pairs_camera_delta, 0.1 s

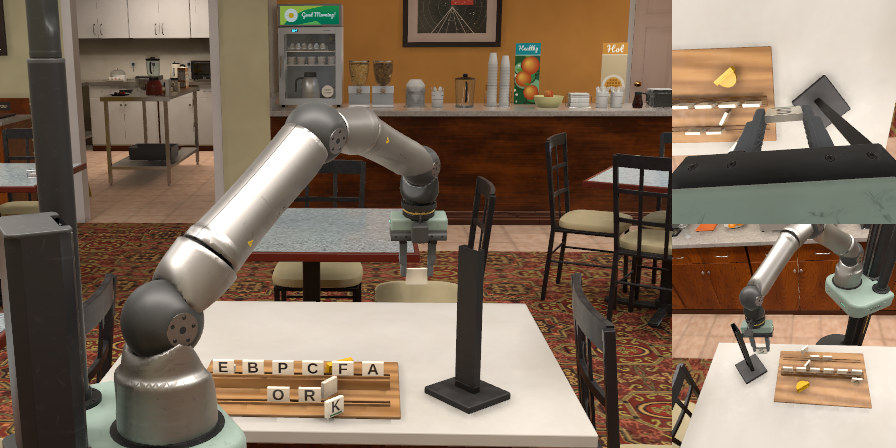R 165 93 1762, 1 92 38, 100 -1 0, 43. Base. Camera 729, -1 -98 -22

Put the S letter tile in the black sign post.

position x=+12 y=-22 z=-16 rotation rx=+0.0 ry=+8.7 rz=+1.9 grip=-11 | base forward=+0 left=+0 turn_left=+0.0
